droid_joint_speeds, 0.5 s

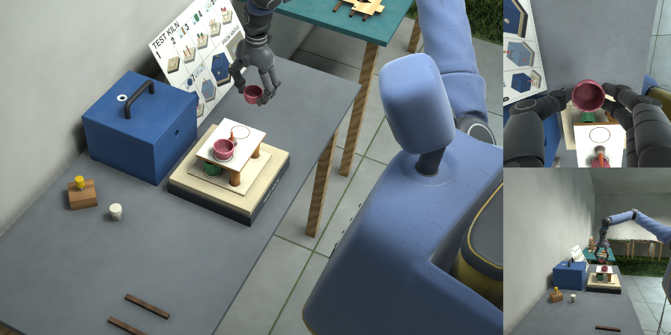R joints 129 42 -122 118 -73 22 -28, 674 -246 983, 1 0 -100, -99 -16 -1, 45, tips 0 -34 176, 15 34 178, -15 33 178. Torso joints 571. Base. Camera -203 842 2164, 42 -54 -73, -75 -66 5

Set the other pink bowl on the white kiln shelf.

[0.02, -0.24, 0.17, 0.19, 0.11, 0.07, 0.51, 0.80, 0.000, 0.000, 0.000, 0.000, 0.000, 0.000, 0.000, 0.000, 0.000, 0.001, 0.000, 0.000, 0.000]
